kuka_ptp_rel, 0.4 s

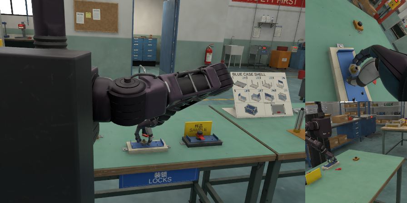R joints 104 56 -137 105 109 -19 -27, 470 -188 35, 0 0 -100, 55 84 0, 37, tips 12 15 104, 20 64 105, 5 64 105, -8 33 55, -18 33 50. Torso joints 651. Base. Camera -447 -227 504, 95 1 -30, 3 -100 5

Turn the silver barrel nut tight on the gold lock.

PTP_REL {A1 -14.10, A2 -4.05, A3 20.68, A4 -16.77, A5 17.93, A6 -31.20, A7 -48.32}
GRIP(36.9)
SET_torso({t1 1.2})
